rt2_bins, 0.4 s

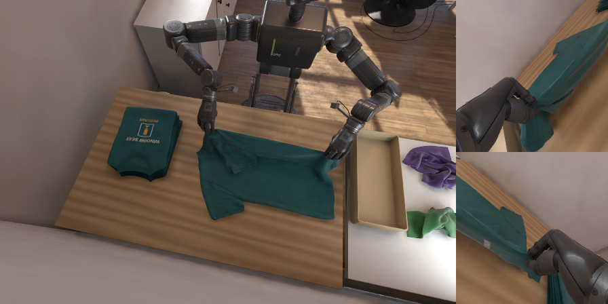R 542 -274 140, 22 1 -97, 97 5 22, 0, tips 16 36 125, 22 52 126, 4 51 126, -13 48 122, -28 49 110. L 563 243 140, 20 -8 -98, -89 40 -22, 0, tips 16 -37 125, 21 -53 126, 5 -51 125, -12 -47 122, -27 -49 109. Base. Camera 1037 -83 1070, -39 -9 -92, -21 98 -1

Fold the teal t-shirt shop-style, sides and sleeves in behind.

0 113 128 113 127 126 130 255 128 128 128 128 128 128 128 128 128 128 128 128 128 128 128 111 128 111 126 125 128 255 128 128 128 128 128 128 128 128 128 128 128 128 128 128 128 128 128 128
